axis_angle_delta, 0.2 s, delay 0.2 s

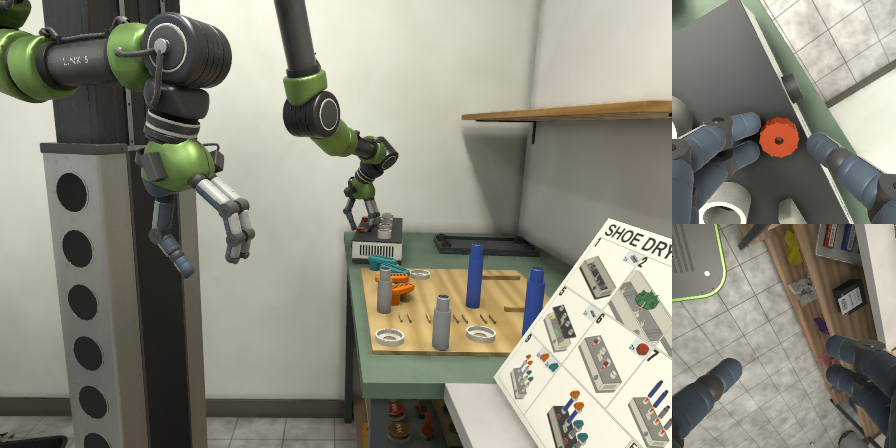R 199 -218 239, 37 0 -93, 93 0 37, 60, tips 0 -39 145, 12 38 146, -12 38 146. L 131 668 95, 1 0 -100, -94 34 -1, 33, tips 0 25 145, 12 -25 147, -12 -25 147. Base. Camera 520 -685 396, -32 92 -21, 94 33 1

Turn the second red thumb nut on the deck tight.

right position: 0.0 0.0 0.0; gripper: 6.0; thumb: 0.0 0.0 0.0; index: 0.0 0.0 0.0; middle: 0.0 0.0 0.0
left position: -0.1 -0.4 0.0; rotation: -0.01 0.01 1.00 57.9; gripper: 3.3; thumb: 0.0 0.0 0.0; index: 0.0 -0.1 0.0; middle: 0.0 0.0 0.0
base: 0.0 0.0 0.0
